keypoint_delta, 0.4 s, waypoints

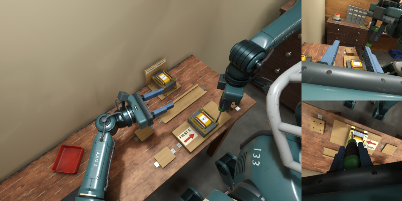R 204 560 344, 2 100 0, -34 1 -94, 29. L 0 541 356, 89 4 46, 46 0 -89, 56. Base. Camera 787, -8 84 54, 100 9 0

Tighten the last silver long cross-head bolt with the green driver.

R498502498501500461497500537 L500500500 B500500500
